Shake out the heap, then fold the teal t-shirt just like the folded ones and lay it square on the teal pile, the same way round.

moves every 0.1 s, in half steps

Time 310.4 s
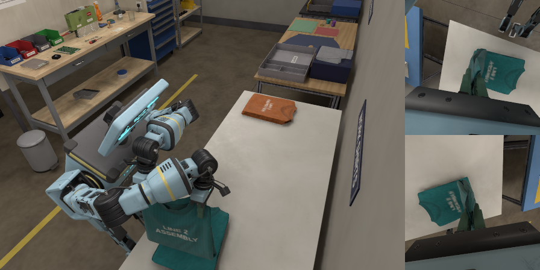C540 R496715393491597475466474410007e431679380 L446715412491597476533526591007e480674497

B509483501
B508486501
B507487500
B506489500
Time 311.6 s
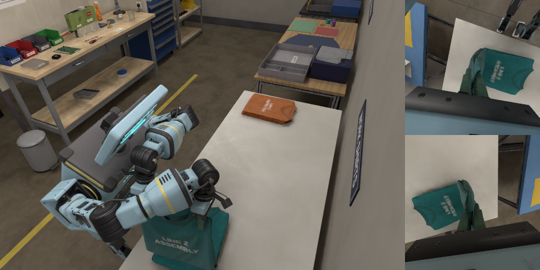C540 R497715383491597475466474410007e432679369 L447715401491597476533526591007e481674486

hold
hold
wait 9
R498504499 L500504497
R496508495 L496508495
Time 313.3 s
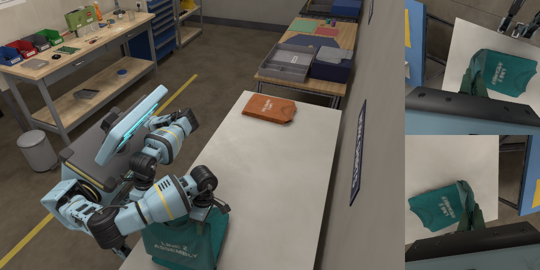C540 R496721381492597475467474409007e430681365 L445721399491597476533526591007e481676483

R498528503499498502500 L499528502497498500500
R501528508498498503500 L501528508
R506528516496498502500 L506526516496500502500
R508524523496498502500 L508524523496500502500
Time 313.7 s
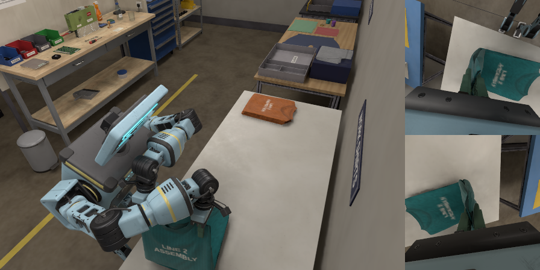C540 R496727383491596473468472409007e432683364 L446727401490596473532528590007e484679485

R509522526496500502500e516502519 L509522526496498502500
R509520526494500501500e515500520 L509520526496498502500
R508518527e515502520 L509518526494500501500e520500531
R508516527496500502500 L509516526494500501500
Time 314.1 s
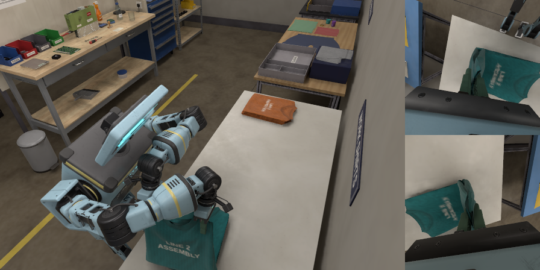C540 R498731389490595471468469410007e435684368 L447731406490595470532531590007e489680491

R508516527496500502500 L509514528496500502500
R509516528496500502500 L509516528496500502500
R511516527496498502500 L509518526496500502500
R508518527494498501500 L509518526496500502500
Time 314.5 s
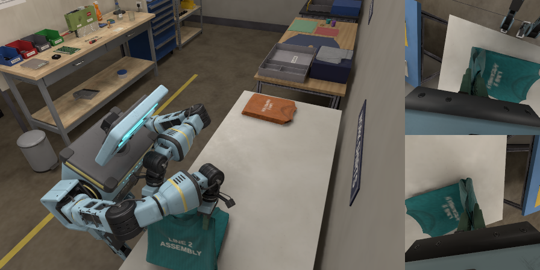C540 R500735395488594467469465411007e439686373 L450735413488594467531535588007e493682498

R508518527494500501500e514494529 L509518526496498502500
R508518527496500502500e512486535 L509518526496498502500
R509518526496500502500e514496532 L509518526494500501500
R507520525493500503500e517506529 L509520526494500501500
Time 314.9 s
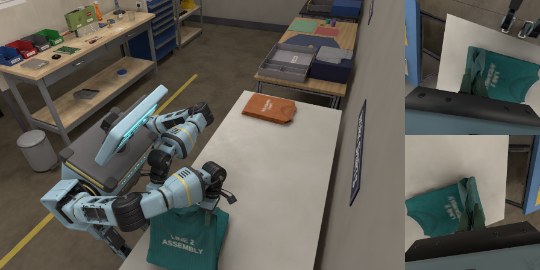C540 R502740401487592464469462413007e442685380 L451740419487592464531539587007e497684505

R509520526 L509518526496500502500
R509520526494500501500 L507520525496500502500
R508522523 L508522523494500501500
R508520523496498502500 L507520525493500503500
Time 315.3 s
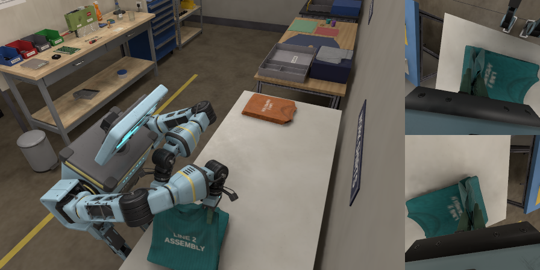C540 R504744406486591461469459414007e446687386 L453744424486591461531542586007e500687511

R507520525493498503500 L508520523
R506522523493500503500 L508522523496500502500
R507522522496500502500 L508522523494500501500e509510533
R507522522496500502500 L508522523493498503500
